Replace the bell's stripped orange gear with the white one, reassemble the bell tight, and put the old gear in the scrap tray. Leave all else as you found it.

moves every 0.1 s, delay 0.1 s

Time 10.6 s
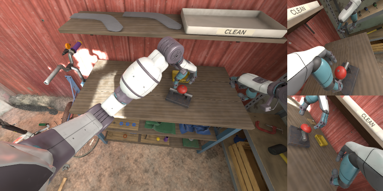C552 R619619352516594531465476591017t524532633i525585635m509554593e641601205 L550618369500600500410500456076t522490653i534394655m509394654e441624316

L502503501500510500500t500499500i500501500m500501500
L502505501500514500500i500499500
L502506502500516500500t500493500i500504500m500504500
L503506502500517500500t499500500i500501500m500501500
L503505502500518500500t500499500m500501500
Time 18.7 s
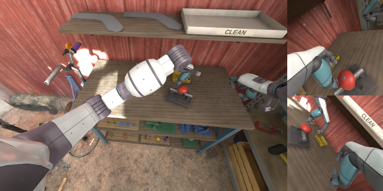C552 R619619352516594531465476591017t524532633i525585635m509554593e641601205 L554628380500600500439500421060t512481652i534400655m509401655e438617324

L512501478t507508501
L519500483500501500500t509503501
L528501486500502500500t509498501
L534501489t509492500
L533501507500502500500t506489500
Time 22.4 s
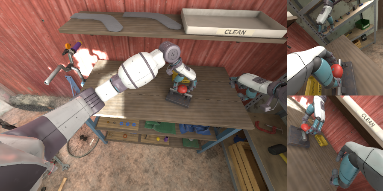C552 R619619352516594531465476591017t524532633i525585635m509554593e641601205 L553630369500600500400500506051t522478653i534406654m509406654e431610329

L500500500500497500500t501476495i499514498m499513497
L500499500500492500500
L500497500500485500500
L500496501500480500500
L500496501500477500500
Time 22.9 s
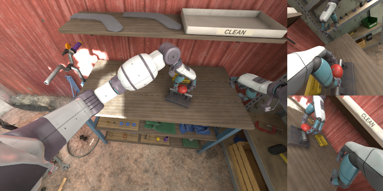C552 R619620352516594531465476591017t524532633i525585635m509554593e641601205 L553630369500600500400500491050t521477653i534407655m509406654e430611328

L500497500501472500500
L500497500501464500500
L500497500501459500500
L500497500500456501500
L500497500501460501500
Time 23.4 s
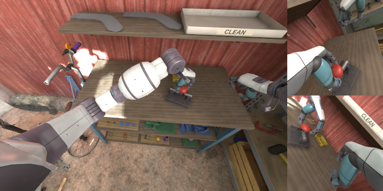C552 R619619352516594531465476591017t524532633i525585635m509554593e641601205 L553629369500600500421500439050t522478653i535407655m509407654e431618322

L500497501501467501500
L500497500501478500500
hold
hold
hold
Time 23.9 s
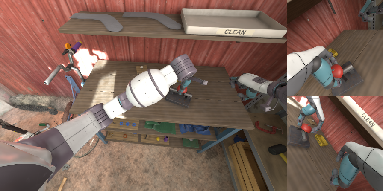C552 R619619352516594531465476591017t524532633i525585635m509554593e641601205 L553629369501600500452500412050t522478653i534408655m509407654e440624316

L500499501500500501500t500487498i499506499m500506499
L500500501t499500500i500501500m500501500
R500500500 Lt500501500i500499500m500499500
L499501500500504500500i500499500
L499501500500513500500t500499500i500499500m500499500
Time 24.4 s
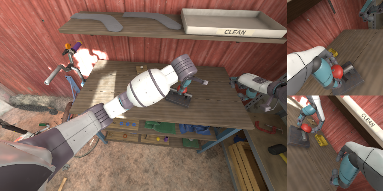C552 R619620352516594531465476591017t524532633i525585635m509554593e641601205 L553629370500600500452500412054t522481653i535407655m509406655e440624317

L499501500500523500500t500500499i500498500m500498500
L500501500500536500500t499504500i500494500m500495500
L499501500500546500500t499504500i499494500m500495500
L499501500499551500500
L499500500499550499500t500501500
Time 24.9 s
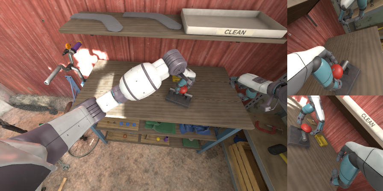C552 R619619352516594531465476591017t524532633i525585635m509554593e641601205 L553630370499600501414500449063t521484653i534401655m509401655e432619322

L500500500498543499500t500499500
L500500500498533499500t500497500i500502500m500502500
L501500500498520499500t500493500i500505500m500506500
L501500499499510499500t500491500i500509500m500509500
Lt500496500i500505500m500505500
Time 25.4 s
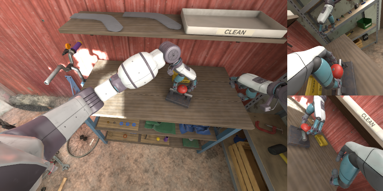C552 R619620352517594531465476591017t524532633i525585635m509554593e641601205 L553630370500600501400500504056t521481653i534403655m509404655e430609329

Lt500501500i500501500m500500499
Lt500492499i500504499m500504498
Lt501482497i499508499m500509498
Lt502474495i499512498m500513497
L499500500500499500500
L500500500500497500500t502475495i499513498m500513497
L500499500500492500500
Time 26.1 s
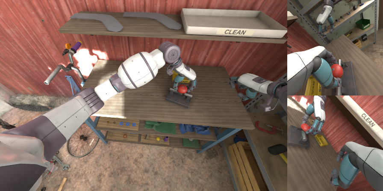C552 R619619352516594531465476591017t524532633i525585635m509554593e641601205 L553630369500600500400500505051t521478653i534407655m509407654e430609329

L500497500500486500500
L500496500500480500500
L500496500500477500500
L500497500500472500500
L500499499500465501500
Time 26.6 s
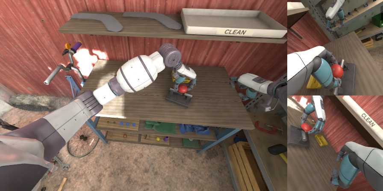C552 R619619352516594531465476591017t524532633i525585635m509554593e641601205 L553629370500600500403500475050t522478653i534408655m509407654e429612327

L500501499501459501500
L500500500501456501500
L501500500501460501500
L501500500501467501500
L500500499501478501500
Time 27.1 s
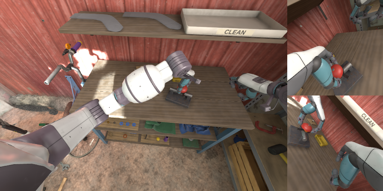C552 R619619352517594531465476591017t524532633i525585635m509554593e641601205 L553629370500600499440500420050t522478653i534408655m509407654e435620320

L500501499
hold
hold
L500500500500500500500
hold
R499500500t500501500i500498500 L500499500
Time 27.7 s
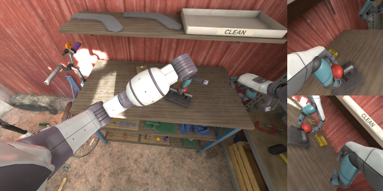C552 R619619352517594531465476591017t524532633i525585635m509554593e641601205 L553629370500600500452500412050t522478653i534408655m509407654e440622318

R495500501500501501500t500502499i500498499 L500495500
R489501503499502501500t500501500i500499500 L499490500
R480502505497505502500 L497484499501499500500
R471502507496507503500 L492481497501497499500
R459502510494509505500 L479485493502493498500
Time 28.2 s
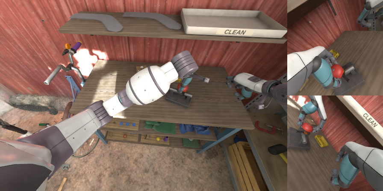C552 R613620354516595528470478593016t524533633i525584635m509554593e639604208 L552624369500600501453501412050t522478653i534408655m509407654e440621319

R451503512493511506500 L464493488503489496500e471510489
R445503513493512506500 L451500483505486495500e458515480
R444503513493512506500 L445501481506483495500e454517474
R444502513492512506500 L443502480506482495500e455517470
R446504513492513506500 L444504480506482495500e455516467
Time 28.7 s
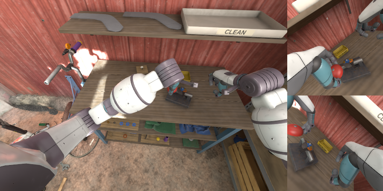C552 R589622359509599514490486599016t524533633i525584635m509554593e627616226 L532621363507599509474511404050t522478653i534408655m509407654e426627312

R447506513493512506500 L445511480505482495500e454515463
R449507512494511505500 L447518481505483495500e453513459
R455508510494508504500 L451529482505484495500e454512455
R463507508496506503500 L457536484505485496500t503474495e457510453
R475505506497504502500 L466536486504488497500e465506458
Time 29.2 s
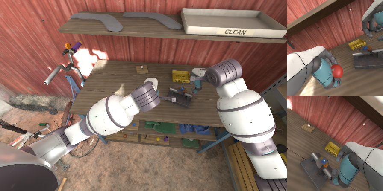C552 R564625364502600502509498600016t524533633i525584635m509554593e609624246 L506630354513597521504521402050t522478653i534408655m509407654e402633293

R485504503498503501500 L474531489503491498500e473503466
R494502502 L483523493502494499500e482502476
L490515496501496499500e490501485
L496507498e496500494
L498503499500499500500
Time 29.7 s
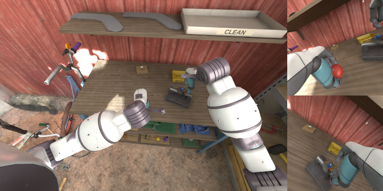C552 R558626366500600500513500599016t524533633i525584635m509554593e603626252 L496642350514595527517525405050t522478653i534408655m509407654e389636277

hold
R500500500
L500500500
R500501500500501500500
R499501500500502500500
R498502501500505500500
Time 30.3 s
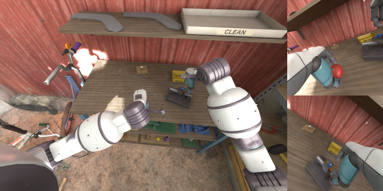C552 R558626366500600500514500599016t524533633i525584635m509554593e603626251 L496642350513595527517525405050t522478653i534408655m509407654e389636277

R497503502500508500500
R496504503500511500500
R495505504500513500500
R495505504500514500500
R495505504500513500500
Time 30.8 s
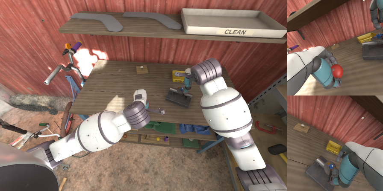C552 R556628367500600500530500595016t524533633i525584635m509554593e598628253 L496642350513595527517525405050t522478653i534408655m509407654e389636277

R496506503500511500500
R498508502500507499500
R499509501500504499500
R499509501
R500507500
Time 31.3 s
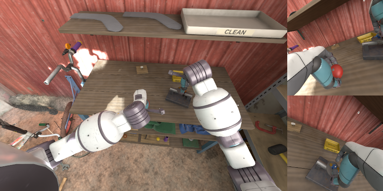C552 R554632368500600500543500590016t524533633i525584635m509554593e592630255 L496642350513595527517525405050t522478653i534408655m509407654e389635277

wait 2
R500500500
Rt500503500i500496500
Rt500504500i500495500
Ri500495500
Rt500503500i500495500
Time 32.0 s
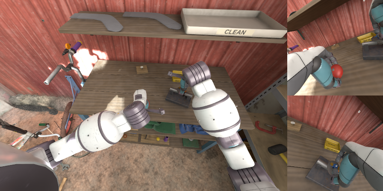C552 R554633368500600500543500590012t524535633i526581635m509554593e592631254 L496642350513595527517525405050t522478653i534408655m509407654e389636277

Ri500495500
Rt500502500i501495500
Rt500502500i501495500
Rt500503500i501495500
Rt500504500i500495500
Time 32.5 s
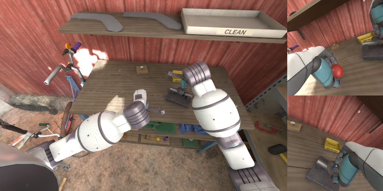C552 R554633368500600500543500590005t524539634i527573636m509554593e592631254 L496642350513595527517525405050t522478653i534408655m509407654e389636277

Rt500500499i500499499
Rt500502498i500498498m500500499
Rt501503498i501497497m500499496
Ri501497499
Rt500502500m500500496
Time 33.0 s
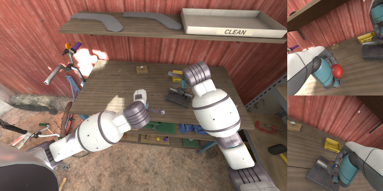C552 R554633368500600500543500590002t524540633i527571635m509554591e592631255 L496642350513595527517525405050t522478653i534408655m509407654e389635277

Rm500500497
Rm500501497
hold
R500500500
R500496500
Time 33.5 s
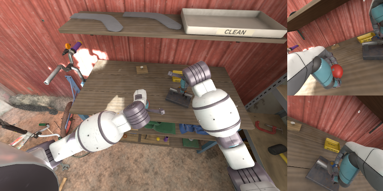C552 R555633368500600500543500590002t524540633i528571636m509554586e592631255 L496642350513595527517525405050t522478653i534408655m509407654e389636277

R500491500
R500485500
R500482500
R501480499
R505481498
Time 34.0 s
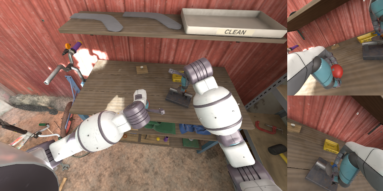C552 R555628368500600500543500590003t524540633i528571636m509555586e592630257 L496642350513595527517525405050t522478653i534408655m509407654e389635277

R514488494
R525496489
R537501483e526498475
R545504479e531498467
R549510477e531499461
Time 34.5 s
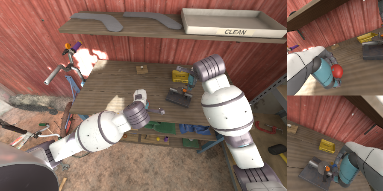C552 R563623364500600500543500590003t524540633i528571636m509555586e598628253 L496642350513595527517524405050t522478653i534408655m509407654e389635277

R545521478e525502457
R533534484e516505459
R520545491t501503499m500500499e506508464
R508549496i500497498m500500498e499510472
R503544499t501502499i500498499
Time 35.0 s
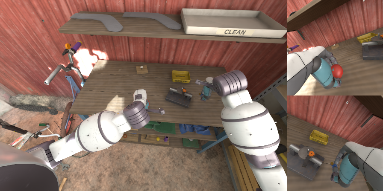C552 R582636355500600500543500590003t524540633i528571636m509555586e608630234 L496642350513595527517525405050t522478653i534408655m509407654e388636277

R500533500
R500523500m500500501
R500515500
R500512500
R499509500
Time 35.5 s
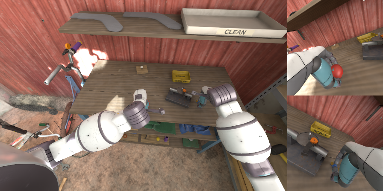C552 R583651355500600500543500590003t525540634i527571635m509555585e606633227 L496642350513595527517525405050t522478653i534408655m509407654e389635277

R500506500
hold
hold
hold
Rt500501500i500499500
Rt500499500i500499500
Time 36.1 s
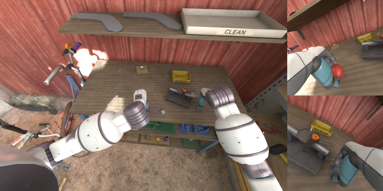C552 R583654355500600500543500590003t525540633i527571635m509555585e606633226 L496642350513595527517525405050t522478653i534408655m509407654e389635277

Ri500501500
hold
Rt500498500i500504500m500500502
Rt500495500i499508500m500500505
Rt500497500m500500506
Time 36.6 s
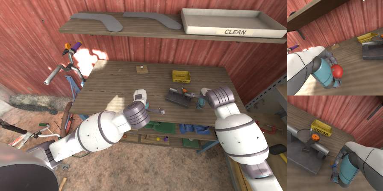C552 R583654355500600500543500590004t525539634i527572636m509555585e606633226 L496642350513595527517525405050t522478653i534408655m509407654e389635277

Rt500499500
Rt500502500m500500503
hold
R500498500t500498500i500503500
R500494500t499496500i499504500
R500486500
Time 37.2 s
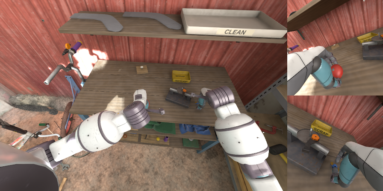C552 R583654355500600500543500590010t524537633i526580636m509554592e606633226 L496642350513595527517525405050t522478653i534408655m509407654e389635277

R500476500t500498500
R499465500
R499456500
R492453503500497500500e507488524
R481456508500492500500
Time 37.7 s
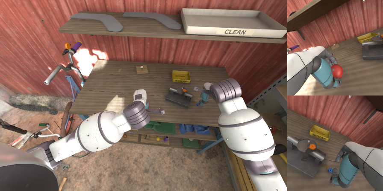C552 R583640355500600500543500590015t524533633i525583636m509554592e607631231 L496642350513595527517525405050t522478653i534408655m509407654e389635277

R469468513500488500500
R461483516500484500500
R460495516499484500500
R465500513500486500500
R474500510500489501500
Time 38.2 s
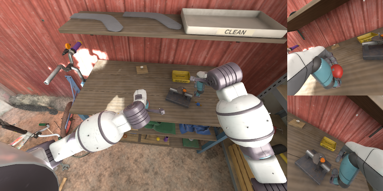C552 R568627361501600500524500597015t524533633i525583636m509554592e606627245 L496642350513595527517525405050t522478653i534408655m509407654e389636277

R483501506500493501500
R492500504500496501500
R496501502
hold
hold
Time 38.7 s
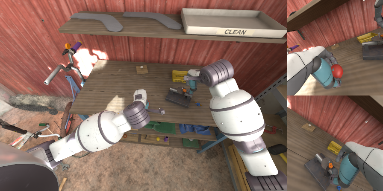C552 R560627364500600500512500599015t524533633i525583636m509554592e604627249 L496642350513595527517525405050t522478653i534408655m509407654e389636277

hold
R498504502
R496508505
R494513506
R495514506
R497514504
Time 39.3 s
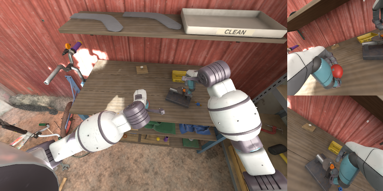C552 R559630366500600500512500599015t524533633i525583636m509554592e602628249 L496642350513595527517525405050t522478653i534408655m509407654e389635277

R500511502
hold
hold
R500500500
Rt500504500i501496500
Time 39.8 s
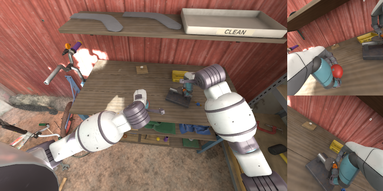C552 R558634367500600500512500599015t524533633i525583636m509554592e601629248 L496642350513595527517525405050t522478653i534408655m509407654e389635277

Rt500505500i501494500
hold
Ri501494500
Rt500501500i501494500
Rt500501500i501494500
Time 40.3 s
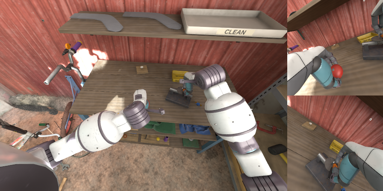C552 R558634367500600500512500599007t524538634i527577636m509554592e601629248 L496642350513595527517525405050t522478653i534408655m509407654e389635277

Rt500502500i500494500
Rt500500499i500499499
Rt500502498i500497497m500500498
Rt501503498m500499496
Rt501505498i501495498
